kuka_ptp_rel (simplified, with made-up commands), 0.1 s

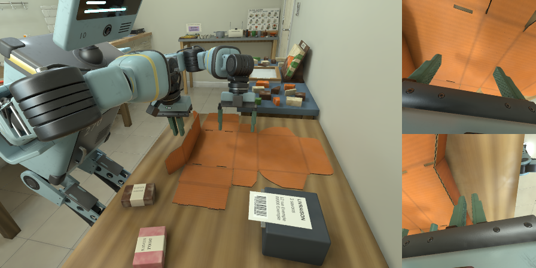R joints 147 27 -99 116 105 -75 -1, 435 -44 80, 7 14 -99, -100 4 -7, 12. L joints 130 18 -87 71 103 -82 -34, 616 42 61, 0 -29 -96, 100 5 -1, 100. Torso joints 285. Base. Camera 660 -635 438, -21 83 -51, 97 22 -5

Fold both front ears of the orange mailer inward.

R: PTP_REL {A1 1.34, A2 -0.61, A3 -0.48, A4 -1.45, A5 2.80, A6 -1.99, A7 2.76}
L: PTP_REL {A1 2.30, A2 2.00, A3 -1.16, A4 3.15, A5 0.83, A6 -1.83, A7 6.78}
